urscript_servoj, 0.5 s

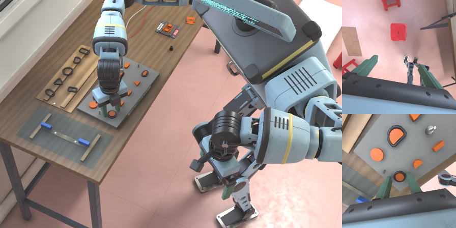R joints 122 32 -106 97 -91 74 -31, 522 -150 40, -1 0 -100, -99 -11 1, 41. L joints 12 123 34 112 122 -87 36, 430 364 306, 0 0 -100, 0 -100 0, 110. Torso joints 337. Base. Camera 919 911 1456, -32 -53 -78, -89 44 7
servoj([2.1380, 0.5651, -1.8583, 1.6999, -1.5875, 1.2913, -0.5495]) # right
rq_move(160) # right
servoj([0.2069, 2.1392, 0.5851, 1.9472, 2.1259, -1.5268, 0.6275]) # left
rq_move(0) # left
set_torso([0.337])
set_base([0.000, 0.000, 0.0000])

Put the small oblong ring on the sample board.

servoj([2.2025, 0.6751, -1.8114, 1.6382, -1.5228, 1.3746, -1.0377]) # right
rq_move(172) # right
set_base([0.000, 0.000, -0.0001])
